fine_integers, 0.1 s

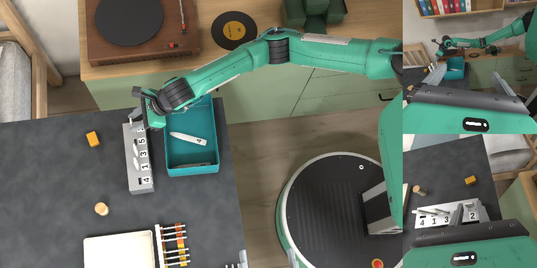R 833 -209 119, 69 10 -72, 13 -99 -2, 32. L 489 205 295, 5 -98 -17, -97 -1 -26, 110. Camera 644 269 1338, -1 -33 -94, -100 4 0
83317,-20887,11885,-28528,-1719,-11458,3221,48879,20480,29534,12272,-15184,13377,11000

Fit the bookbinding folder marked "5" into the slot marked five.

81408,-21183,13881,-28532,-1712,-11448,3221,48853,20468,29543,12271,-15195,13384,11000
